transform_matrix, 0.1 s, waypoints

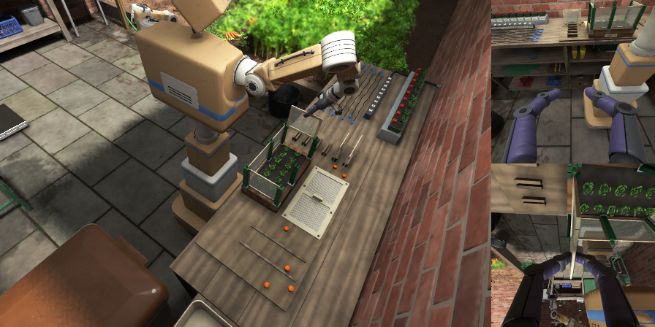R 217 -431 328, -4 51 -86, -100 -2 3, 0, tips 0 -7 144, 0 6 146. L 370 339 239, 1 -86 -51, -100 -1 0, 38, tips 0 28 146, 0 -27 146. Base. Camera -676 -675 1073, 52 32 -79, 57 -82 4
right matrix: 0.003 -0.999 -0.040 0.217 -0.862 -0.023 0.506 -0.431 -0.507 0.033 -0.862 0.328; gripper: 0.000; thumb: 0.000 -0.007 0.144; index: 0.000 0.006 0.146
left matrix: 0.004 -1.000 0.008 0.370 -0.514 -0.009 -0.858 0.339 0.858 -0.001 -0.514 0.239; gripper: 0.038; thumb: 0.000 0.028 0.146; index: 0.000 -0.027 0.146
base: 0.000 0.000 0.000

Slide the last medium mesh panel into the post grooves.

right matrix: 0.000 -0.999 -0.047 0.217 -0.864 -0.023 0.503 -0.430 -0.503 0.040 -0.863 0.315; thumb: 0.000 0.026 0.119; index: 0.000 -0.042 0.100
left matrix: 0.004 -1.000 0.014 0.370 -0.510 -0.014 -0.860 0.340 0.860 -0.004 -0.510 0.239; gripper: 0.039; thumb: 0.000 0.029 0.145; index: 0.000 -0.028 0.147
base: 0.000 0.000 0.001
